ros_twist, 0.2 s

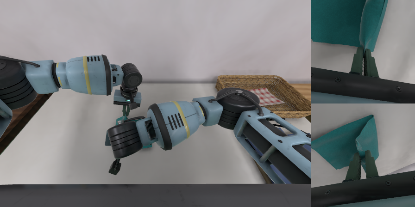R 378 131 104, 39 28 -88, -9 96 27, 11. L 502 145 102, -14 26 -95, -10 96 28, 5. Base. Head 0 50. Camera 192 0 544, 64 0 -77, 0 -100 0

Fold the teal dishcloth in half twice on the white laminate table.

right_twist: {linear: {x: 0.004, y: -0.097, z: -0.069}, angular: {x: 0.54, y: 0.08, z: 0.00}}
right_gripper: {position: 0.008}
left_twist: {linear: {x: 0.006, y: -0.096, z: -0.060}, angular: {x: 0.53, y: 0.05, z: 0.01}}
left_gripper: {position: 0.002}
cmd_vel: {linear: {x: 0.000, y: 0.000}, angular: {z: 0.00}}
head: {pan: 0.00, tilt: 0.00}
